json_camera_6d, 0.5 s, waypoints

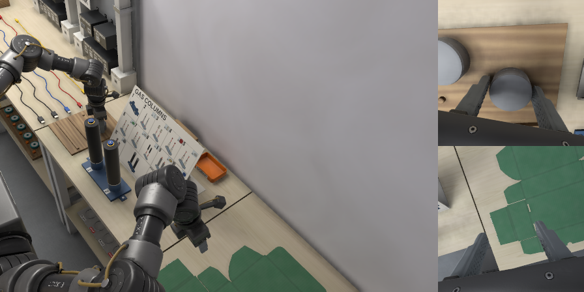R -63 240 1048, 9 57 82, 58 63 -51, 70. L -514 -91 1712, -13 69 71, 43 69 -59, 61. Camera 1255, 13 -69 -72
{"right": {"position": [-0.063, 0.240, 1.048], "rotation": [0.807, -0.520, 0.279, 0.584, 0.634, -0.507], "gripper": 0.070}, "left": {"position": [-0.514, -0.091, 1.712], "rotation": [0.893, -0.234, 0.384, 0.431, 0.687, -0.585], "gripper": 0.061}}

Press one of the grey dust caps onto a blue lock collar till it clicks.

{"right": {"position": [-0.063, 0.240, 1.049], "rotation": [0.807, -0.521, 0.279, 0.584, 0.634, -0.507], "gripper": 0.070}, "left": {"position": [-0.514, -0.091, 1.712], "rotation": [0.893, -0.236, 0.383, 0.432, 0.687, -0.585], "gripper": 0.045}}
